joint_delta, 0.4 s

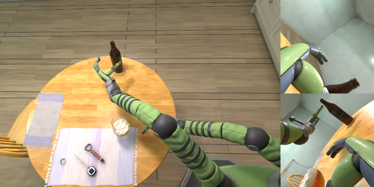R joints -64 81 -5 69 -15 -41 96, 386 620 96, -34 94 -3, 94 34 0, 118, tips 15 -28 141, 23 110 144, 6 110 143. L joints 37 34 -16 73 139 36 -61, 725 812 238, 98 -18 -3, -18 -98 -1, 118, tips 15 28 141, 23 -111 144, 6 -110 144. Torso joints 275. Camera -8 554 1152, 48 6 -87, 3 -100 -5

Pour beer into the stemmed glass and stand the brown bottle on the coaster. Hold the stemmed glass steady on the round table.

done
